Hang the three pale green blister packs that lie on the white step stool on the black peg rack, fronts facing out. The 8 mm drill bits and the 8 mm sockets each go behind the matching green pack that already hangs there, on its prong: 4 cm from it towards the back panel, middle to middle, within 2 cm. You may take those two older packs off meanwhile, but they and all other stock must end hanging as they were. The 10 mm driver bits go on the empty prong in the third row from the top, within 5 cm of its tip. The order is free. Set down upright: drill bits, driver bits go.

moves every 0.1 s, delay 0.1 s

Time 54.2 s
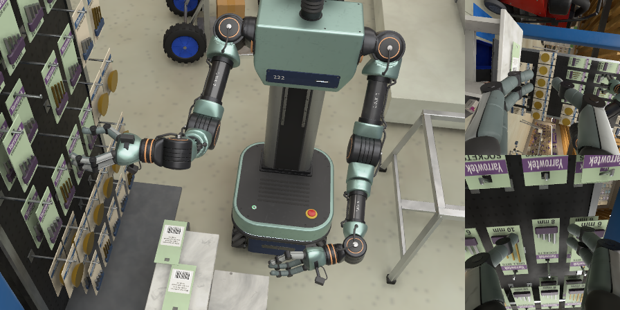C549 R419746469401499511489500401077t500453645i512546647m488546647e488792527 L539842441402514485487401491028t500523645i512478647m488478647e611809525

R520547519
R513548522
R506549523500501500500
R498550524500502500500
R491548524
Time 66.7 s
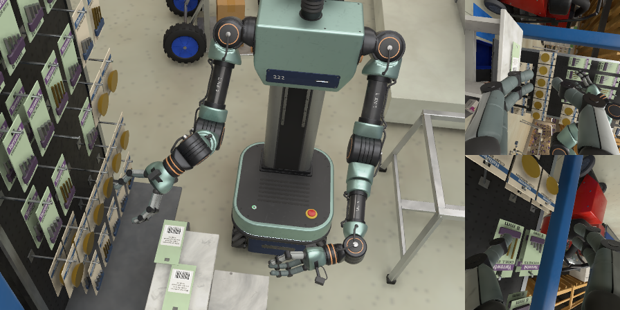C549 R440798462427558464559527424096t500443645i512556647m488556647e489812545 L539842442402514485487401492028t500523645i512478647m488478647e611809525

R519541499508488489500
R519542499508487489500
R518541499508488489500
R518541499508488489500
R519542499508487489500
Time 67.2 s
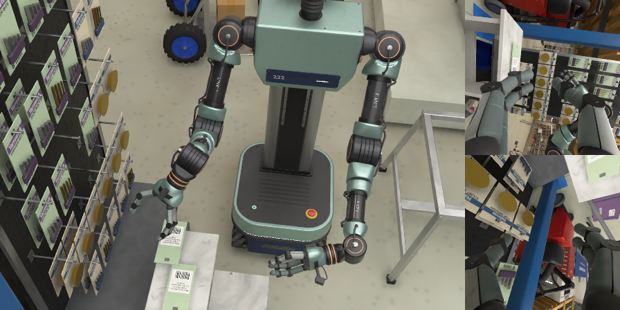C549 R450821461449577461579523443096t500443645i512556647m488556647e488816552 L539842442402514485487401492028t500523645i512478647m488478647e611809525

R519541498508487489500
R519541498508487489500
R519541498508487489500
R518541499508488489500
R518541499508488490500
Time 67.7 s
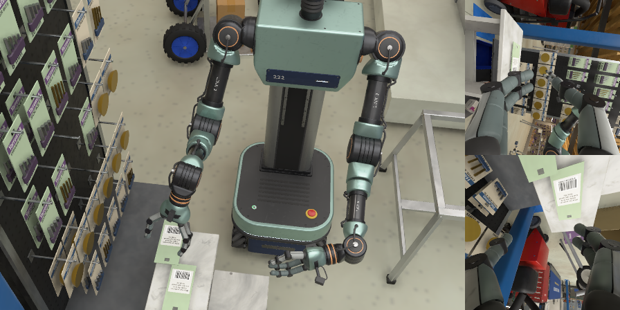C549 R460842460472589464592514464096t500443645i512556647m488556647e487817555 L539842442402514485487401492028t500523645i512478647m488478647e611809525

R519541498508488490500
R518537498507488490500
R514530498506490491500
R510522499504493494500
R506511500502497497500
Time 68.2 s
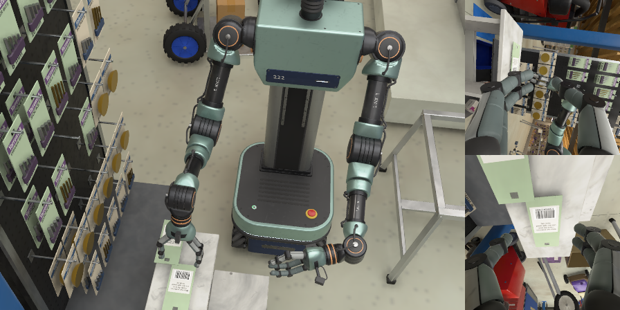C549 R469864459495596474599501486096t500443645i512556647m488556647e487816552 L539842441402514485487401492028t500523645i512478647m488478647e611809525

hold
hold
hold
hold
hold
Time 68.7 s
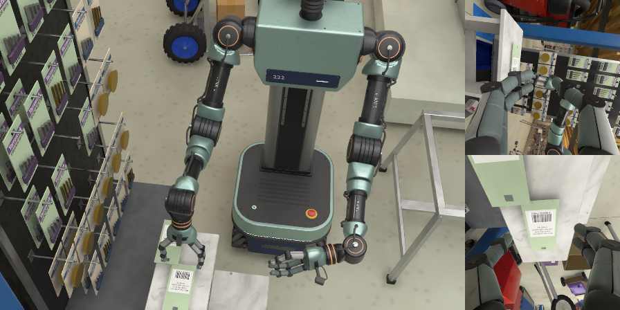C549 R470865459497597474599500487096t500443645i512556647m488556647e487816552 L539842442402514485487401492028t500523645i512478647m488478647e611809525

R499508497
R498518494
R498525492
R498527491
R499524494
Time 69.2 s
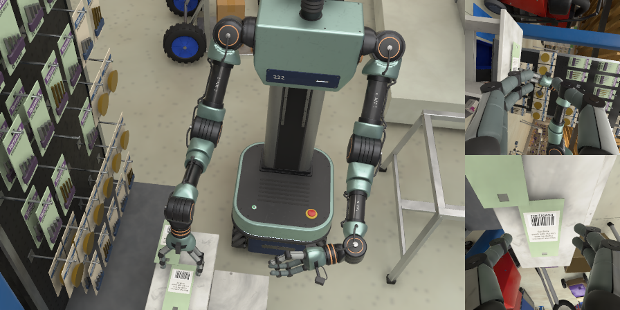C549 R469875455497597475599500486096t500443645i512556647m488556647e488814548 L539842442402514485487401492028t500523645i512478647m488478647e611809525

R500519497
R500515499
R500512501
R500506501
hold
